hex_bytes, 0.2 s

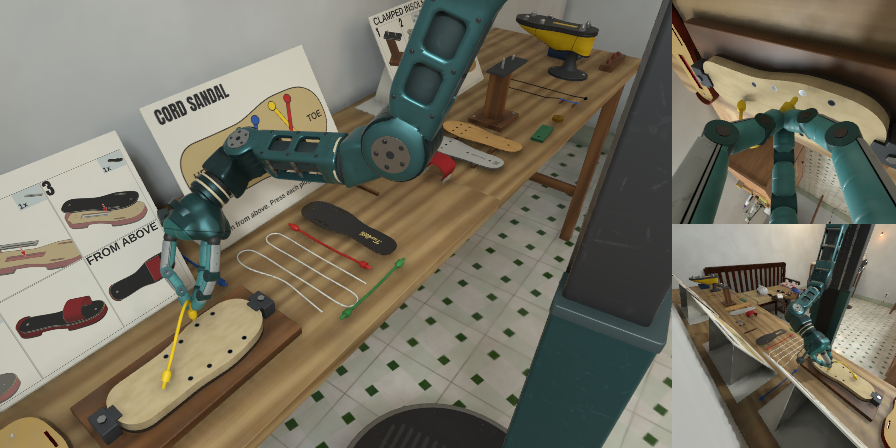R -226 579 554, -8 80 -60, 92 29 26, 0, tips 0 -8 153, 6 4 153, -7 4 154. Base. Camera 669, -1 62 79, 100 1 0

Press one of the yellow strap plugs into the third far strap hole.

800800800800800800FFF800800800800800800800800800800800800
